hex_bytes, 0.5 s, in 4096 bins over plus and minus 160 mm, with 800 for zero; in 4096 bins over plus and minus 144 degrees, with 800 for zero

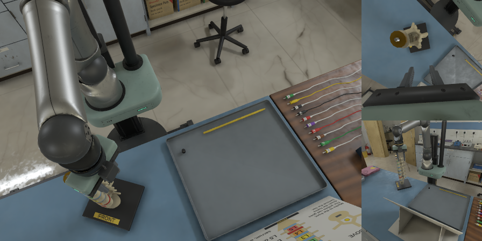R -209 582 173, -1 100 1, 41 0 91, 40. Base. Camera 904, -6 87 48, 100 7 0

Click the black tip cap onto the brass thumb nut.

6DDB4FB8F7FB7FD712A22800800800
